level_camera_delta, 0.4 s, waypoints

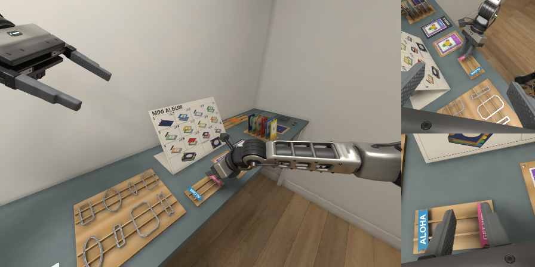R 46 368 398, -48 74 47, 69 -1 72, 34. L -223 41 285, 76 61 22, 3 31 -95, 110. Base. Camera 1245, 0 46 89, 100 0 0

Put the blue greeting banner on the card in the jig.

R441493423499497501500 L500500500 B500500500
